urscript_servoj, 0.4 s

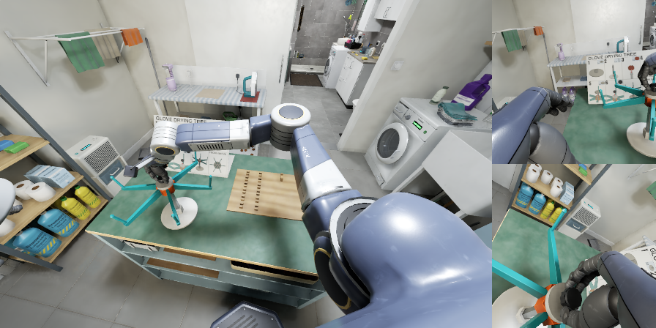R joints 16 96 -94 77 72 -56 38, 591 24 1098, 3 -3 -100, 86 51 1, 23, tips 15 29 124, 24 66 126, 6 68 126, -9 41 58, -21 40 52. L joints 6 105 108 83 -56 -112 -87, 515 351 1168, 15 -58 -80, -92 21 -32, 96, tips 15 12 123, 21 -106 124, 4 -106 125, -13 -107 122, -28 -104 102. Torso joints 672. Base. Camera 106 -40 1538, 63 -36 -69, -50 -87 0
servoj([0.2839, 1.6701, -1.6482, 1.3511, 1.2640, -0.9810, 0.6558]) # right
rq_move(193) # right
set_thumb([0.015, 0.029, 0.124]) # right
set_index([0.024, 0.066, 0.126]) # right
set_middle([0.006, 0.068, 0.126]) # right
set_ring([-0.009, 0.041, 0.058]) # right
set_little([-0.021, 0.040, 0.052]) # right
servoj([0.0967, 1.8382, 1.8930, 1.4491, -0.9713, -1.9550, -1.5271]) # left
rq_move(0) # left
set_thumb([0.015, 0.012, 0.123]) # left
set_index([0.021, -0.106, 0.124]) # left
set_middle([0.004, -0.106, 0.125]) # left
set_ring([-0.013, -0.107, 0.122]) # left
set_little([-0.028, -0.104, 0.102]) # left
set_torso([0.672])
set_base([0.000, 0.000, 0.0000])

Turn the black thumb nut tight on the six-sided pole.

servoj([0.0197, 1.7324, -1.7307, 1.2144, 1.1056, -1.4372, 1.4896]) # right
rq_move(231) # right
set_thumb([0.016, 0.038, 0.122]) # right
set_index([0.023, 0.061, 0.125]) # right
set_middle([0.006, 0.062, 0.124]) # right
set_ring([-0.010, 0.041, 0.057]) # right
set_little([-0.021, 0.041, 0.051]) # right
servoj([0.0936, 1.8535, 1.8839, 1.4492, -0.9784, -1.9587, -1.5150]) # left
set_torso([0.666])
set_base([0.000, 0.000, 0.0001])
